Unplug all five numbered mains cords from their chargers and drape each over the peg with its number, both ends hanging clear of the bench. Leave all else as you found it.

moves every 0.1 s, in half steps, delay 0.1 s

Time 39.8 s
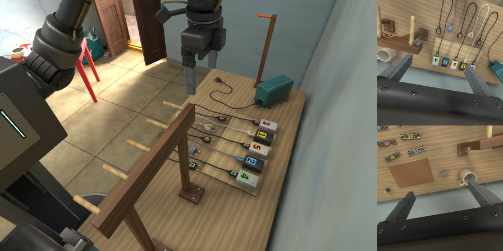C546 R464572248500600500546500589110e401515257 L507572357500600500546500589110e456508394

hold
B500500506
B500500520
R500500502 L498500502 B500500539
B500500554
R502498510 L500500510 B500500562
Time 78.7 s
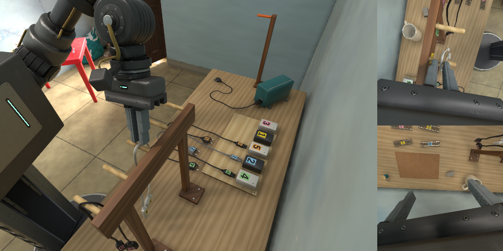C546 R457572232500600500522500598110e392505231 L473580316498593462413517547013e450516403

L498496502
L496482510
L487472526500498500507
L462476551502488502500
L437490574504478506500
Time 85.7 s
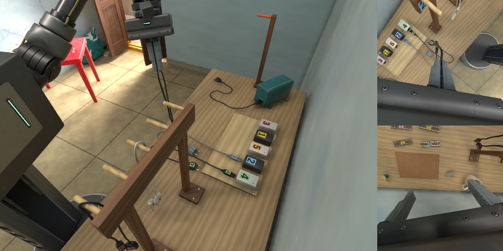C546 R457572232500600500522500598110e392505231 L473576371508594465401512511002e435521449

L436502385496542496500
L459502380496538496500
L485504379496536496500
L526508395496530496500
L563510414496524498500e539496413
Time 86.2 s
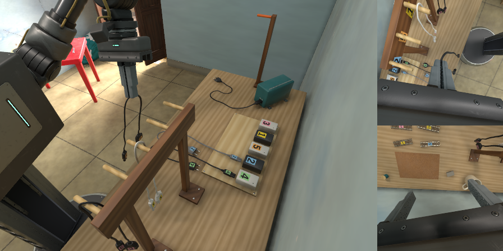C546 R457572232500600500522500598110e392505231 L466577342500593463411516542002e444517429

L578512441
L572512461498504498500
L555512474
L537508483
L520506491
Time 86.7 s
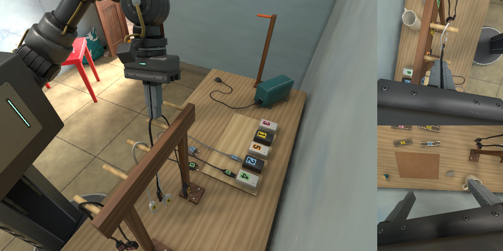C546 R457572232500600500522500598110e392505231 L481580332498593462414517547002e450518415

L508502496
hold
hold
L500498500500500500510
L500500500
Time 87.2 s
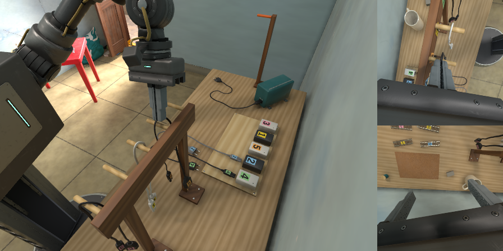C546 R457572232500600500522500598110e392505231 L482580332498592462413518547004e450518415

hold
hold
hold
L498490506
L493474516500500500507
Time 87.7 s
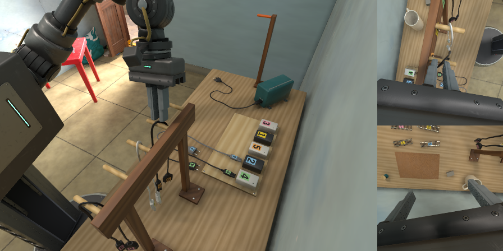C546 R457572232500600500522500598110e392505231 L482580332498593462413517547012e450518415

L471472533502492502500
L440482554504478504500
L415502571506464506500
L403518582510454508500
L405542586512446512500e465508579
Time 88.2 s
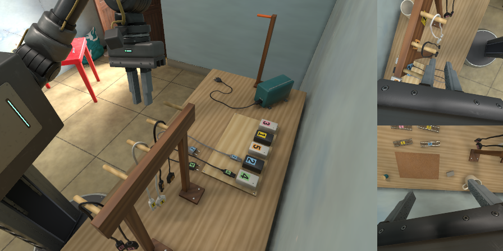C546 R457572232500600500522500598110e392505231 L467577345503594466405513528019e443517430

L419564587514440513500
L443588580513436515500
L467606575513432515500
L491616568513432515500e525536517
L508620562513432515500e534538501
